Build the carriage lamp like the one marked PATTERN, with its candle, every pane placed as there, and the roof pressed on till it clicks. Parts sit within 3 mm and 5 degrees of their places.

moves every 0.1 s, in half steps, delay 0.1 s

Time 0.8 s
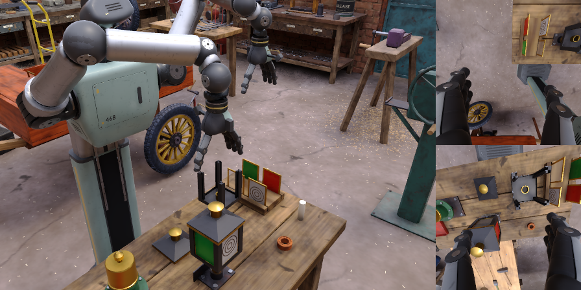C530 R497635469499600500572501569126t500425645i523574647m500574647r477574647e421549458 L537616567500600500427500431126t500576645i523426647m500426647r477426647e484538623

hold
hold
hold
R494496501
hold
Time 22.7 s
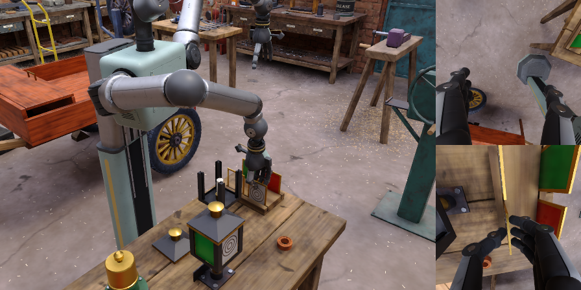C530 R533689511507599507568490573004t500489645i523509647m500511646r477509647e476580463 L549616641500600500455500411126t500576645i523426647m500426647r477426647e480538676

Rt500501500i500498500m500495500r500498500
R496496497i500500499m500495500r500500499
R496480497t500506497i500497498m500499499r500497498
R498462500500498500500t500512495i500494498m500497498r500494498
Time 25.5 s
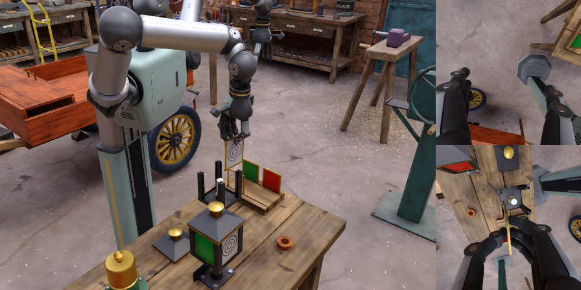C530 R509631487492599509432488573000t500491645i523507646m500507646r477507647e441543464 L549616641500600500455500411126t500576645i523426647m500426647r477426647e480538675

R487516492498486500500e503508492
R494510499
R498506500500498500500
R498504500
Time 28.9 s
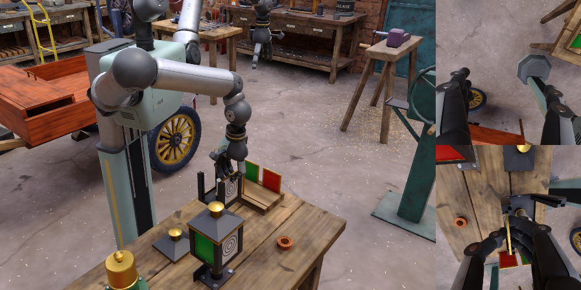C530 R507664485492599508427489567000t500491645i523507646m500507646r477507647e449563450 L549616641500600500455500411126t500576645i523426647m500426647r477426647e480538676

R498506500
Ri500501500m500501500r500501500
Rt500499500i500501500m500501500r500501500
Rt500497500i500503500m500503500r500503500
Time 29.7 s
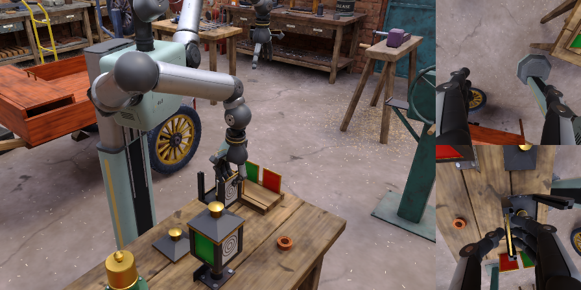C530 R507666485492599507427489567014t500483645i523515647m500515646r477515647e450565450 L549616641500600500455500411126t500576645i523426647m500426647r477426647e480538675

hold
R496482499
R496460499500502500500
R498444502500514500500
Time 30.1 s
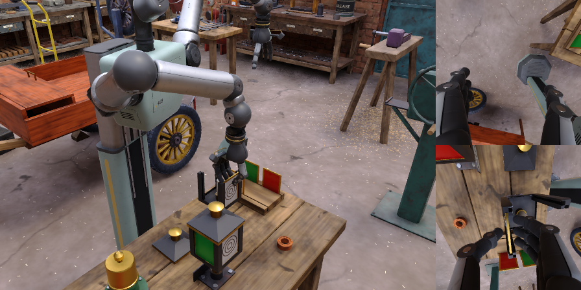C530 R507663485492599507427489568018t500481645i523517647m500517646r477517647e449564450 L549616641500600500455500411126t500576645i523426647m500426647r477426647e480538675

R501438504500528500500
R508452511500536500500
R519470521500538500500
R528490531500538500500
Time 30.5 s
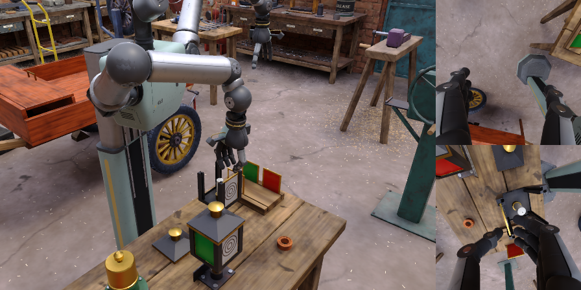C530 R509653487494599509443489582018t500481645i523517647m500517646r477517647e446560450 L548616641500600500455500411126t500576645i523426647m500426647r477426647e480538675

R536506538500538500500
R542514543500538500500e545508521
R543518545500538500500
R541520545500538500500
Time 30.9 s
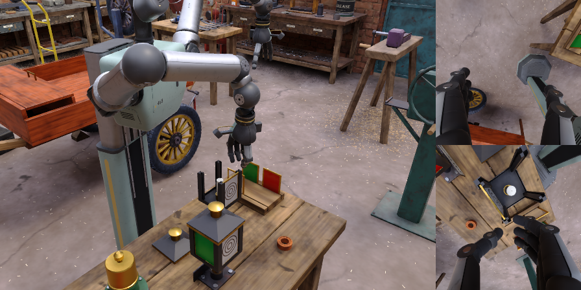C530 R518654495496599510469490594018t500481645i523517647m500517646r477517647e454561454 L549616641500600500455500411126t500576645i523426647m500426647r477426647e480538675

R541522547502538498500
R543522545502538498500
R543522545500538500500
R543520545500538500500
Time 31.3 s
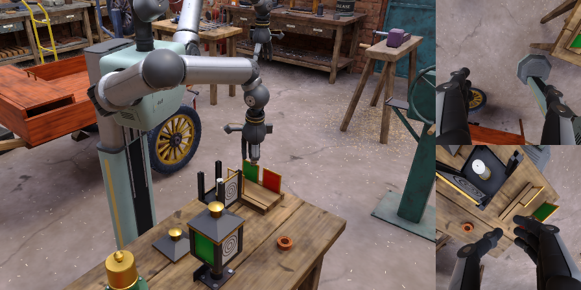C530 R528659506499599511497489599018t500481645i523517647m500517646r477517647e464566459 L549616641500600500455500411126t500576645i523426647m500426647r477426647e480538676

R541520545500538498500
R541520545500538498500e545518538
R541522545500538500500
R543522545500538498500
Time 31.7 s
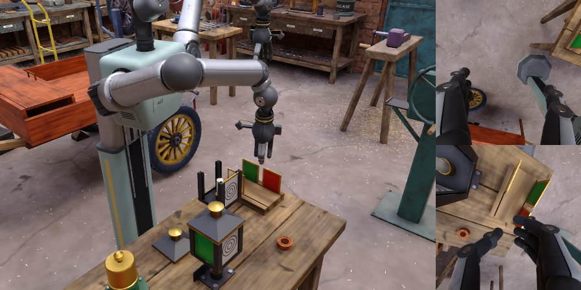C530 R537664516502599510526490596018t500481645i523517647m500517646r477517647e475570467 L549616641500600500455500411126t500576645i523426647m500426647r477426647e480538676

R541524547500538498500
R534528538500538498500
R524538526500538500500
R514542514500534500500
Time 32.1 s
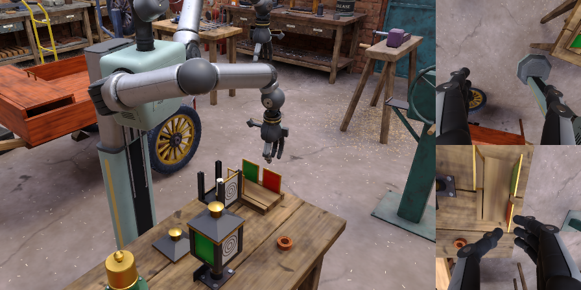C530 R546670525505599509552490585018t500481645i523517647m500517646r477517647e484576475 L549616641500600500455500411126t500576645i523426647m500426647r477426647e480538676

R505542507500528498500
R500532502500520498500
R496520499500510500500
R496512499500504500500
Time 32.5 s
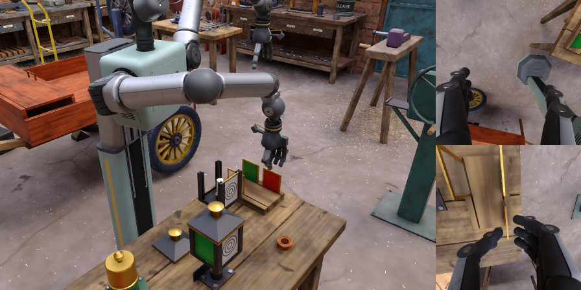C530 R548679527507599508567490573018t500481645i523517647m500517646r477517647e487583477 L549616641500600500455500411126t500576645i523426647m500426647r477426647e480538676

R498506500
R498502500
hold
hold
R498510500500500498500
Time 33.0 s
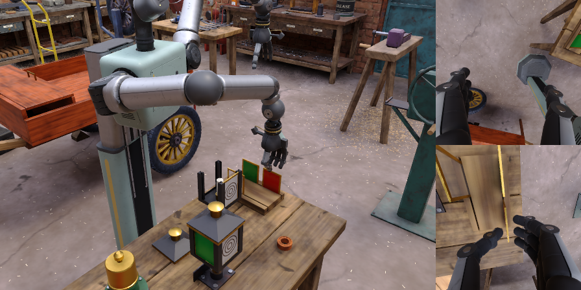C530 R548680527507599508568490573018t500481645i523517647m500517646r477517647e488585477 L549616641500600500455500411126t500576645i523426647m500426647r477426647e480538676

R498524500
R498532498e504512503
R498532498500498500500t500502500i500498500m500499500r500498500e505514505
R498522500t500506500i500495500m500496500r500495500
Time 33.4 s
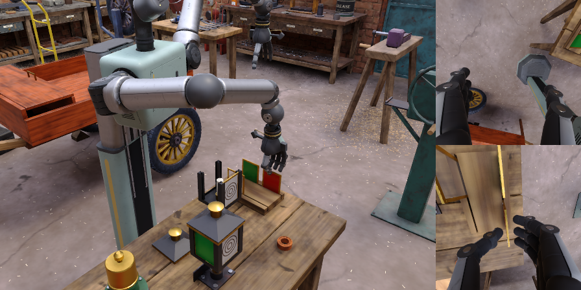C530 R548685527507599508568489573018t500481645i523517647m500517646r477517647e488587477 L549616641500600500455500411126t500576645i523426647m500426647r477426647e480538676

R496512499i500495500r500495500
R496504499t500506500i500495500m500496500r500495500
Rt500506500i500494500m500496500r500494500
Rt500506500i500494500m500496500r500494500
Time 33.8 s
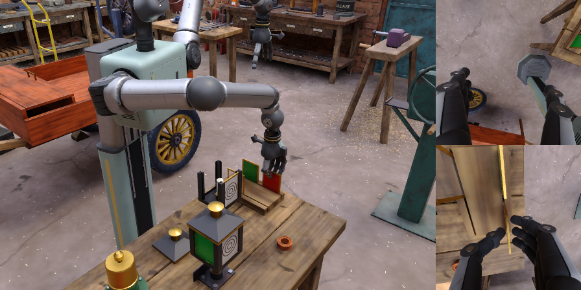C530 R548688527507599508567490573009t500486645i523513647m500513646r477512647e489589478 L549616641500600500455500411126t500576645i523426647m500426647r477426647e480538675

Rt500506500i500494500m500496500r500494500
Rt500501499i500495499m500495500r500495499
Rt500500499i500499499m500495500r500499499
R498496500m500495500
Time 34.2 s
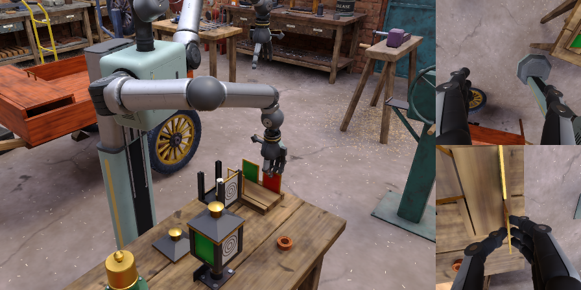C530 R548688527507599508567490573002t500490646i523508648m500509647r477508648e489589478 L549616641500600500455500411126t500576645i523426647m500426647r477426647e480538676

R498482500t500506498i500497499m500500499r500497499
R496460497t500513495i500494498m500498498r500494498
R489440494t500518492i500491497m500495497r500491497
R479426491t500518492i500490496m500493497r500490496
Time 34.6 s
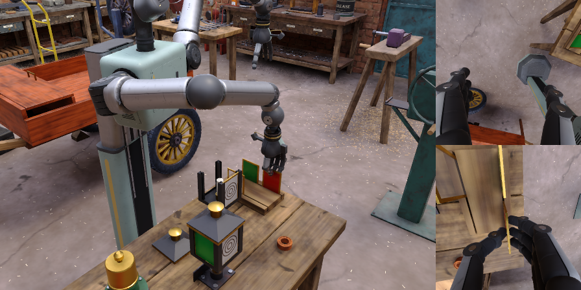C530 R548685527507599508567490573000t500490645i523507647m500508646r477507647e488587477 L549616641500600500455500411126t500576645i523426647m500426647r477426647e480538676

R459422477500500498500e465454466
R443422467t500516492e449448451
R432422459
R430424456502498500500
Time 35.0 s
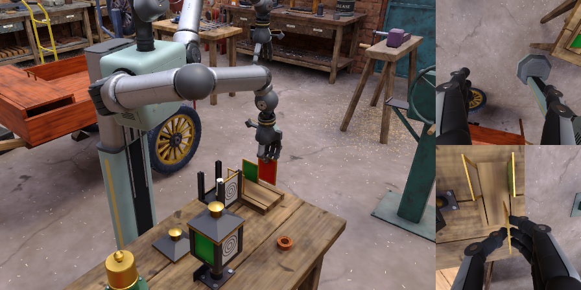C530 R541669522508599508567489573000t500491645i523507647m500508646r477507647e480577470 L549616641500600500455500411126t500576645i523426647m500426647r477426647e480538676

R430428458e428442458
R430428458e424438466
R429426460500500500500e421450465
R429428460e415450472
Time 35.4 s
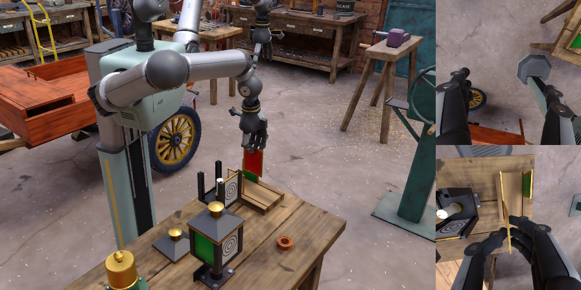C530 R526653513509599509567488574000t500491645i523507647m500508646r477507647e464565459 L549616641500600500455500411126t500576645i523426647m500426647r477426647e480538676

R430426458500498500500e413454476
R434430459e414458480
R445450467e425466488
R457470475e447480491
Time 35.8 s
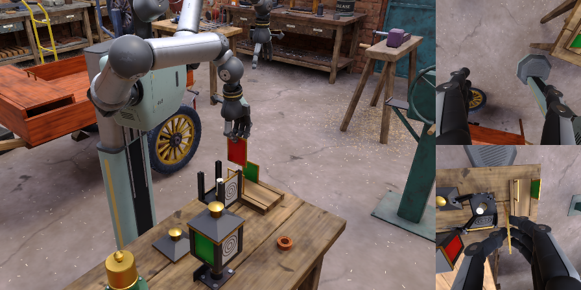C530 R512637504509599509566487574000t500491645i523507647m500508646r477507647e445555453 L549616641500600500455500411126t500576645i523426647m500426647r477426647e480538675

R476490486500500500500e473496492
R493504495e495502495
R498508500i500489495r500489495
R498504500
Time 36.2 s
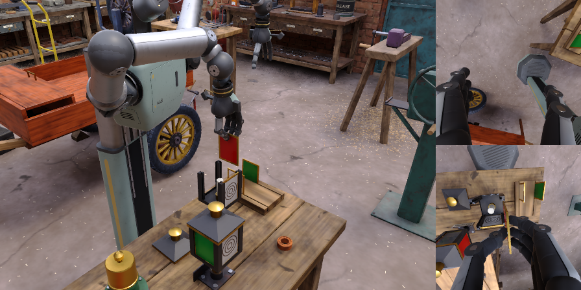C530 R506634501510599509566487574000t500491645i523507647m500508646r477507647e437553451 L549616641500600500455500411126t500576645i523426647m500426647r477426647e480538675

hold
R496500499
hold
hold
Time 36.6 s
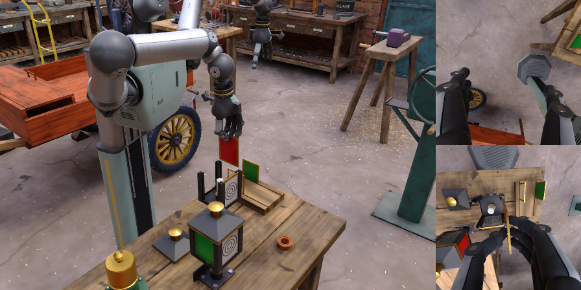C530 R506635501509599509566487574000t500491645i523507647m500508646r477507647e437554451 L549616641500600500455500411126t500576645i523426647m500426647r477426647e480538675

hold
R500504502500500502500
R499508504499500504500
R499508504
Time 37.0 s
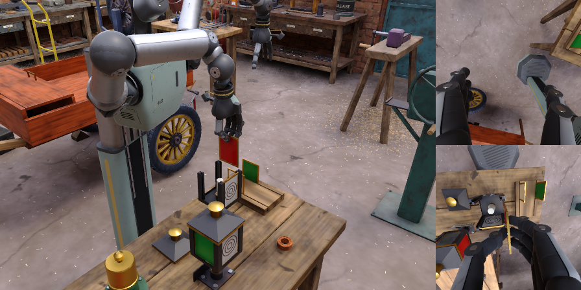C530 R506636501509599509566488574000t500491645i523507647m500508646r477507647e438554452 L549616641500600500455500411126t500576645i523426647m500426647r477426647e480538675

R500508502500500502500
R498506500
R498504500
R498504500
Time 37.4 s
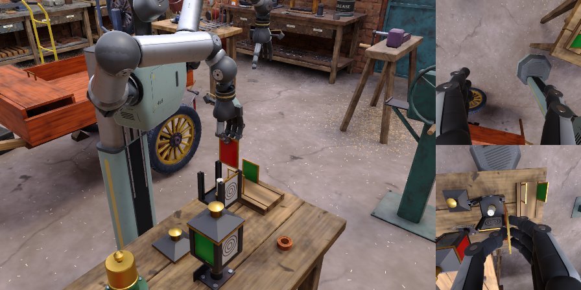C530 R507638501507599508566489574000t500491645i523507647m500508646r477507647e440554452 L549616641500600500455500411126t500576645i523426647m500426647r477426647e480538675

R496506499
R496506499
R498504500
R498502500t500515493
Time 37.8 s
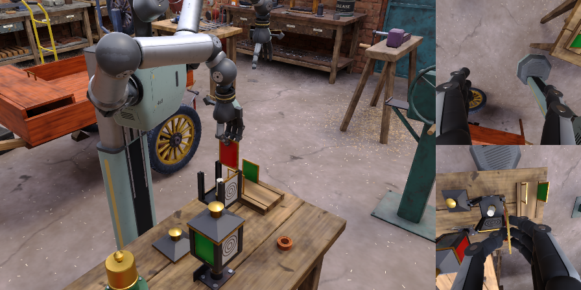C530 R507639501507599508566489574000t500491645i523507647m500508646r477507647e441555452 L549616641500600500455500411126t500576645i523426647m500426647r477426647e480538675

hold
hold
hold
R496510499
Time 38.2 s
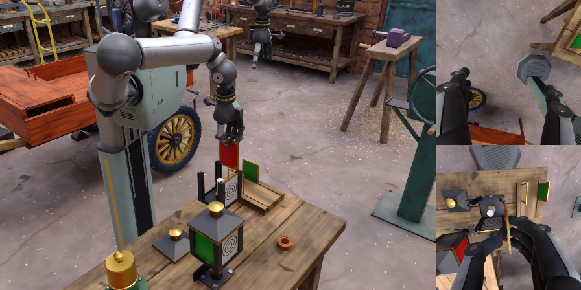C530 R507640501507599508566489574000t500491645i523507647m500508646r477507647e441555452 L549616641500600500455500411126t500576645i523426647m500426647r477426647e480538675

R496522499
R498530500
R498534500
R498546500
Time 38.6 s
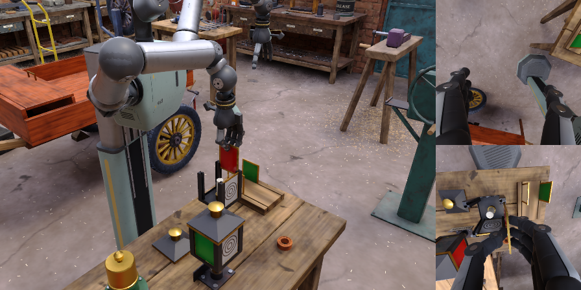C530 R507645501507599508566489574000t500491645i523507647m500508646r477507647e442557451 L549616641500600500455500411126t500576645i523426647m500426647r477426647e480538675

R496556499e517522493
R496562499e519524493
R498560500e521526493
R498548500
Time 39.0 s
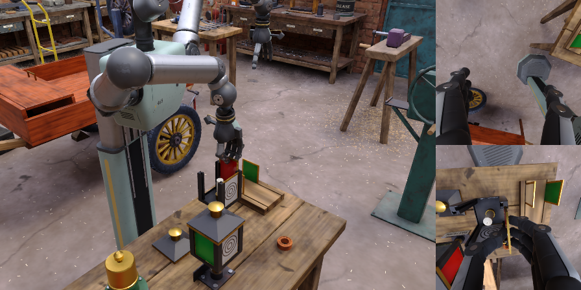C530 R506658501506599509566489574000t500491645i523507647m500508646r477507647e446562449 L549616641500600500455500411126t500576645i523426647m500426647r477426647e480538675

R496536499t500511495i500491496m500495498r500491496
R496522499t500504499i500497499m500498500r500497499
R498512500t500499500i500501500m500501500r500501500
R498506500
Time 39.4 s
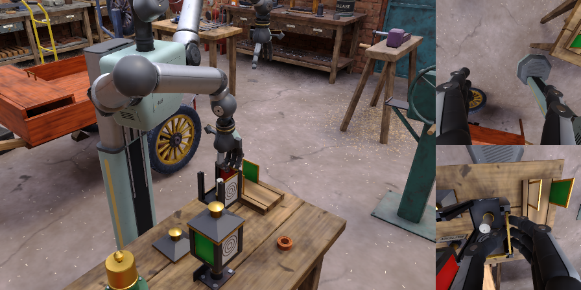C530 R506665501507599509566489574000t500490646i523508647m500508647r477507647e449566448 L549616641500600500455500411126t500576645i523426647m500426647r477426647e480538676

Ri500501500m500501500r500501500
R498502500t500499500i500501500m500501500r500501500
Rt500497500i500503500m500503500r500503500
Rt500493499i500507499m500507499r500507499
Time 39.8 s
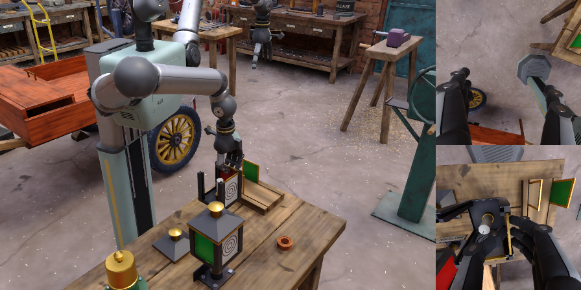C530 R506666501507599509566489574003t500489646i523509647m500509647r477509647e450567448 L549616641500600500455500411126t500576645i523426647m500426647r477426647e480538676

Rt500491499i500508500m500508500r500508500
Rt500494499i500506500m500506500r500506500
hold
Rt500499500
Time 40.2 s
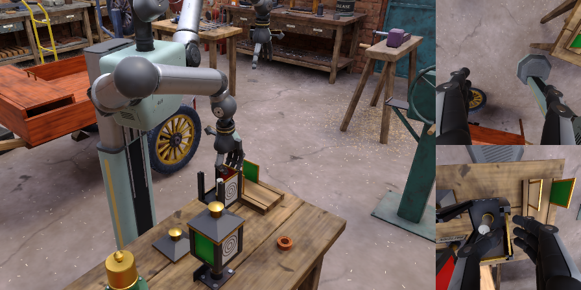C530 R507666501507599509566489574017t500482645i523516647m500517646r477516647e450567448 L549616641500600500455500411126t500576645i523426647m500426647r477426647e480538676

R496496499
R496478499
R499458504
R507450533
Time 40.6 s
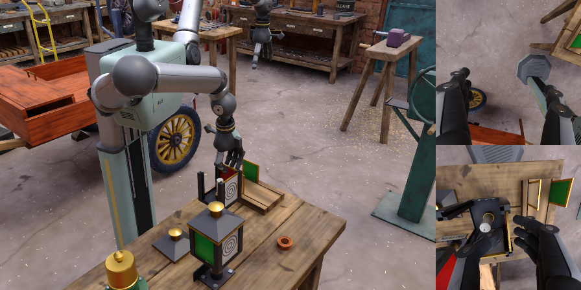C530 R506663501507599509566489574018t500481645i523517647m500517646r477517647e449566448 L549616641500600500455500411126t500576645i523426647m500426647r477426647e480538676

R516458563500502500500e536468542
R526494581e563482553
R527530587
R524560577500502500500
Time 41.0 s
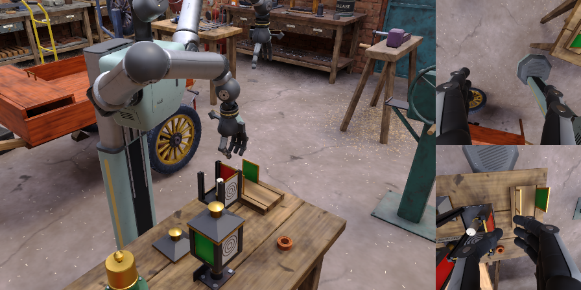C530 R511658515507599508567489574018t500481645i523517647m500517646r477517647e456561456 L548616641500600500455500411126t500576645i523426647m500426647r477426647e480538675

R519576560
R510578538
R503570521e540538518
R499548508
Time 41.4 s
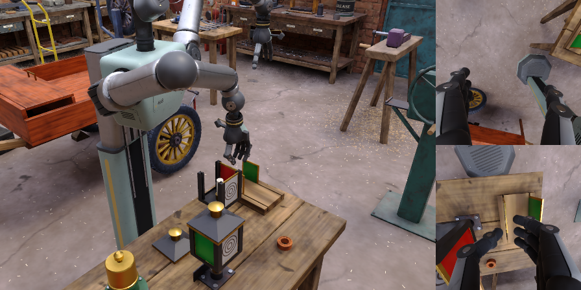C530 R515674527506599508568490573018t500481645i523517647m500517646r477517647e472569464 L549616641500600500455500411126t500576645i523426647m500426647r477426647e480538675

R498524502
R496512499
R496508499
R498502500
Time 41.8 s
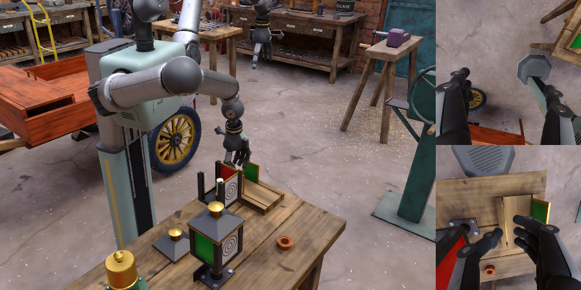C530 R515680528507599508568489573018t500481645i523517647m500517646r477517647e475572466 L549616641500600500455500411126t500576645i523426647m500426647r477426647e480538675

hold
hold
hold
R496510497498502500500
R495524495
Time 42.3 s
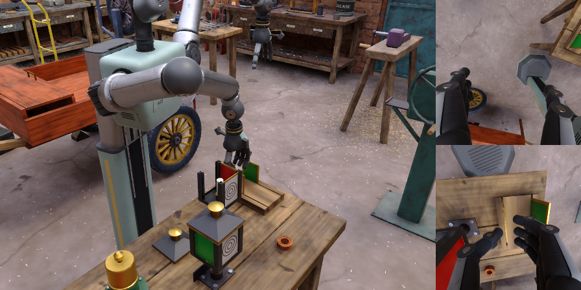C530 R515680528507599508568489573018t500481645i523517647m500517646r477517647e475573466 L549616641500600500455500411126t500576645i523426647m500426647r477426647e480538675

R494532497
R496532497t500501500i500498500m500499500r500498500
R498522498t500505500i500494500m500496500r500494500
R498512500
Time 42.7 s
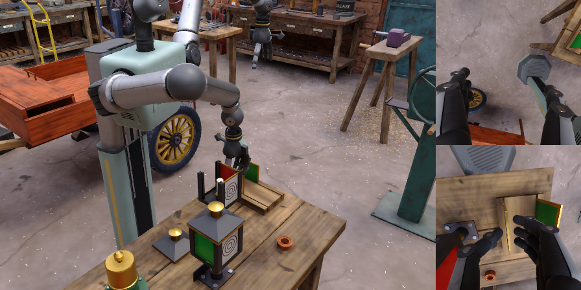C530 R514687527507600507568490573018t500482645i523516647m500517646r477516647e477577466 L549616641500600500455500411126t500576645i523426647m500426647r477426647e480538675

R496506499t500505500i500494499m500496500r500494499
Rt500505500i500494499m500496500r500494499
Rt500505500i500494500m500496500r500494500
Rt500505500m500496500
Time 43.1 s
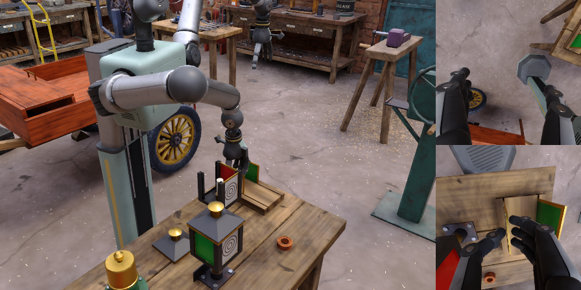C530 R514688527507599507568490573007t500487645i523509646m500512646r477509646e478578466 L549616641500600500455500411126t500576645i523426647m500426647r477426647e480538675

Rt500505500i500496500m500495500r500496500
Rt500499500i500500499m500495500r500500499
R498496500i500500499m500495500r500500499
R498480500t500505498i500497499m500499500r500497499
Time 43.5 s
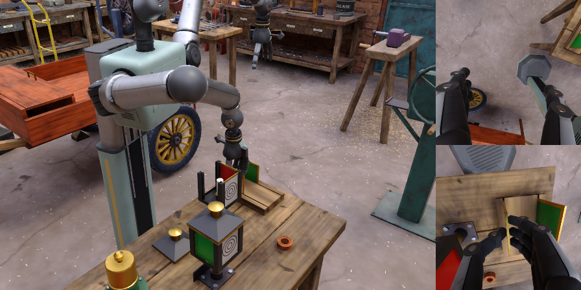C530 R514688527507599507568490573002t500488646i523508647m500508647r477508647e478578466 L549616641500600500455500411126t500576645i523426647m500426647r477426647e480538675

R498460500500498498500t500512495i500494498m500498498r500493498
R496446499500492498500t500518492i500491497m500495497r500491497e482462499
R496438499500482500500i500491496m500493496r500491496e480456501
R498430502500472500500t500516492i500490496r500491496e475456502
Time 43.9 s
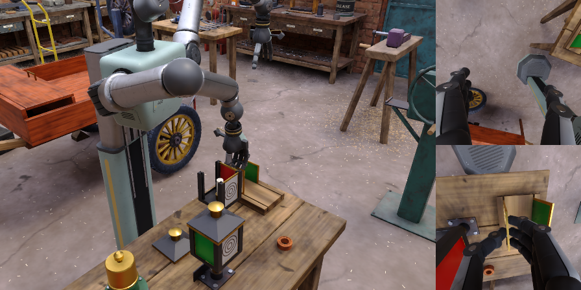C530 R514679527507599508565490576000t500490645i523507647m500507646r477506647e475573465 L549616641500600500455500411126t500576645i523426647m500426647r477426647e480538675

R498426502500466500500e473456502
R496426497500464500500m500494497e471456502
R494426497500462500500e469456503
R491430494500462502500e469460503
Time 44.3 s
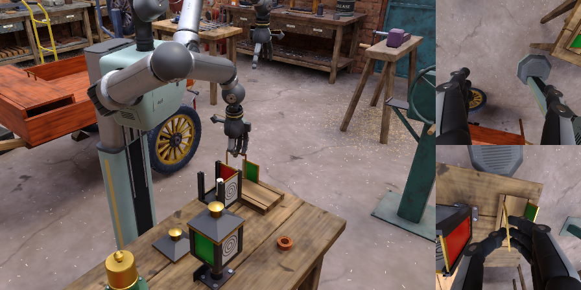C530 R514664527505599509544489589000t500490645i523506647m500507646r477506647e469563465 L549616641500600500455500411126t500576645i523426647m500426647r477426647e480538676

R491428492500464500500e467462503
R487432490500464500500e467464501
R484436485500462500500e465466501
R481440481500464500500
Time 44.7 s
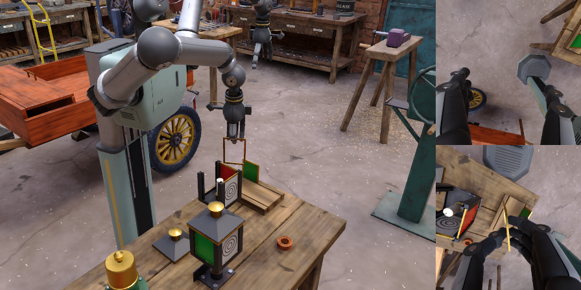C530 R512649526502599510517490598000t500490645i523506647m500507646r477506647e461555465 L549616641500600500455500411126t500576645i523426647m500426647r477426647e480538675

R479444478498464500500
R474448476498462500500
R468452471500462500500
R463458464500464500500
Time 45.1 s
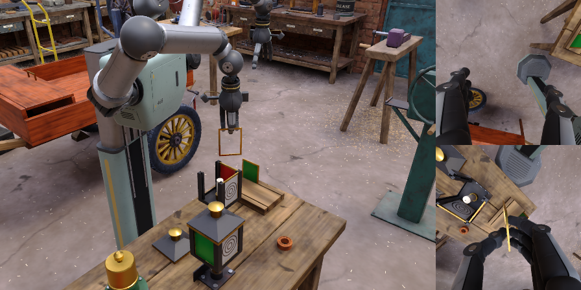C530 R508637521500600510489490599000t500490645i523506647m500507646r477506647e452548464 L549616641500600500455500411126t500576645i523426647m500426647r477426647e480538676

R460462457500464500500e447480490
R455466452500462502500
R451470450498462500500
R451474450498462500500
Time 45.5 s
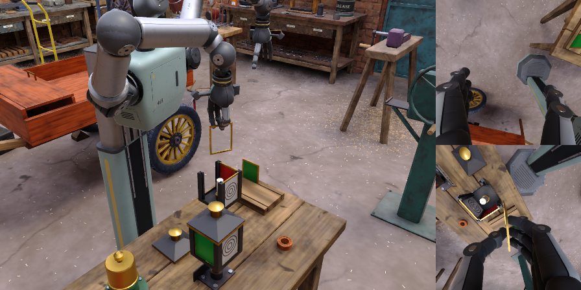C530 R499629511497599510462490592000t500490645i523506647m500507646r477506647e440544461 L549616641500600500455500411126t500576645i523426647m500426647r477426647e480538676

R455482454500464500500
R465500464500464500500
R476520476498464500500
R488532488498470502500e502502498
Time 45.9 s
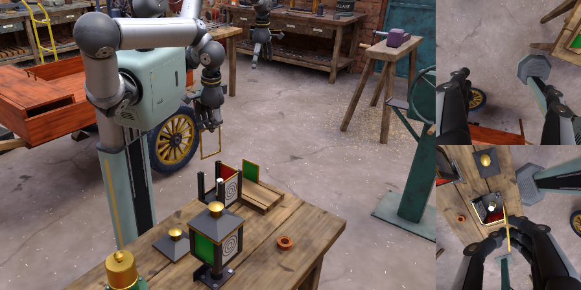C530 R491628502495600509438490578000t500490645i523506647m500507646r477506647e429545457 L548616641500600500455500411126t500576645i523426647m500426647r477426647e480538676

R493532495498478502500
R496522497500486500500
R498512500500494500500
R496506499500498500500
